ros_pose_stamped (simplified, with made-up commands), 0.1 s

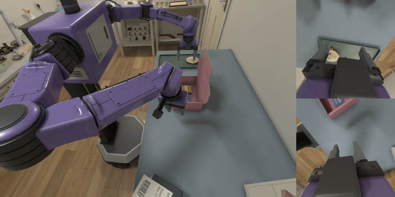R 472 -238 172, 17 20 -96, 94 -33 9, 46. L 548 259 110, 0 -1 -100, -100 1 0, 94. Base. Camera 446 -588 623, -16 66 -73, 99 13 -10
right_pose: {position: {x: 0.4721, y: -0.2377, z: 0.1719}, orientation: {x: -0.806, y: -0.577, z: -0.129, w: 0.035}}
right_gripper: {position: 0.0462}
left_pose: {position: {x: 0.5475, y: 0.2593, z: 0.1101}, orientation: {x: 0.705, y: -0.709, z: 0.002, w: 0.003}}
left_gripper: {position: 0.0937}
base: {forward: 0.0000, left: 0.0000, turn_left: 0.000}

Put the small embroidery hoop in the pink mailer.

right_pose: {position: {x: 0.4720, y: -0.2377, z: 0.1719}, orientation: {x: -0.806, y: -0.577, z: -0.129, w: 0.035}}
left_pose: {position: {x: 0.5868, y: 0.3292, z: 0.1020}, orientation: {x: 0.700, y: -0.714, z: 0.003, w: 0.003}}
left_gripper: {position: 0.0940}
base: {forward: -0.0001, left: 0.0000, turn_left: 0.000}
